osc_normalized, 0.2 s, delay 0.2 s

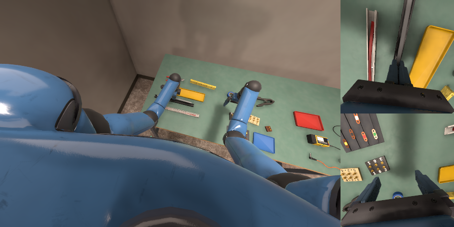R 579 -299 130, 0 0 -100, 0 100 0, 94. L 562 134 62, 0 0 -100, 100 3 0, 7. Camera 86 18 867, 38 12 -92, 30 -95 0

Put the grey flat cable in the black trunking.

[0.000, 0.000, 0.000, 0.000, 0.000, 0.000, -1.00, 0.003, 0.001, -0.065, 0.000, 0.000, 0.000, 1.00]
